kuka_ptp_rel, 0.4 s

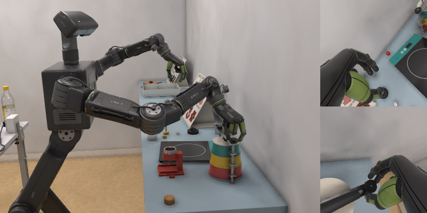R joints 74 18 -60 66 27 -99 76, 655 -189 193, 0 0 -100, 72 -69 0, 27, tips 14 26 124, 25 69 125, 5 68 124, -10 40 61, -21 39 55. L joints 110 70 -88 106 -89 73 -162, 487 309 340, 0 1 -100, -94 34 0, 35, tips 15 -22 125, 24 -71 125, 6 -71 125, -10 -41 66, -21 -39 59. Torso joints 459. Base. Camera 311 -1429 664, 5 96 -26, 100 -6 -3

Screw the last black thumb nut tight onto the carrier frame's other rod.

R: PTP_REL {A1 -2.71, A2 11.23, A3 3.30, A4 6.25, A5 21.14, A6 23.44, A7 -45.85}
R: GRIP(28.0)
R: SET_thumb({thumb_x 0.1, thumb_y -1.3, thumb_z -0.5})
R: SET_middle({middle_x 0.0, middle_y -1.6, middle_z 0.0})
R: SET_ring({ring_x 0.0, ring_y 0.0, ring_z 1.0})
L: PTP_REL {A1 -0.11, A2 0.13, A3 -0.02, A4 -0.31, A5 0.15, A6 -0.13, A7 -0.42}
L: GRIP(34.5)
